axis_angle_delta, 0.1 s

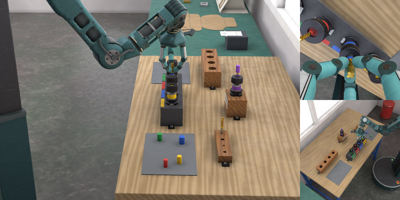R 528 -41 176, 0 0 -100, -50 -86 0, 6, tips 0 -11 152, 11 6 151, -9 5 152. Base. Camera -518 -1400 849, 52 74 -42, 82 -57 -1

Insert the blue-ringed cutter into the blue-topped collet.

position: 0.0 0.0 -0.5; gripper: 0.0; thumb: 0.0 1.2 -0.6; index: -1.4 -1.0 -0.9; middle: 1.5 -0.9 -1.0
base: 0.0 0.0 0.0
